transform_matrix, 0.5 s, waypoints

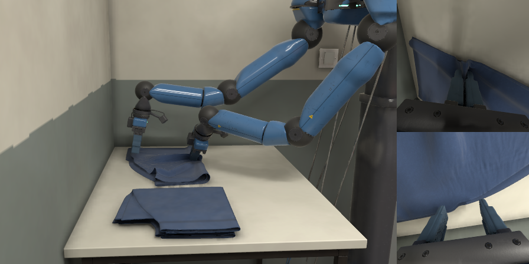R 727 -281 61, 17 -2 -98, 13 99 0, 60. L 509 -244 26, 14 -57 -81, 11 82 -56, 7. Base. Camera 795 1225 466, -20 -95 -22, -98 20 1
right matrix: -0.976 0.132 0.174 0.727 0.130 0.991 -0.023 -0.281 -0.175 0.000 -0.984 0.061; gripper: 0.060
left matrix: -0.985 0.108 0.136 0.509 0.012 0.823 -0.567 -0.244 -0.173 -0.557 -0.812 0.026; gripper: 0.007
base: 0.000 0.000 0.000

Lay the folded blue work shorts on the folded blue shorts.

right matrix: -0.977 0.132 0.168 0.730 0.128 0.991 -0.029 -0.277 -0.171 -0.007 -0.985 0.020
left matrix: -0.985 0.108 0.136 0.509 0.012 0.823 -0.569 -0.245 -0.173 -0.558 -0.811 0.026; gripper: 0.004
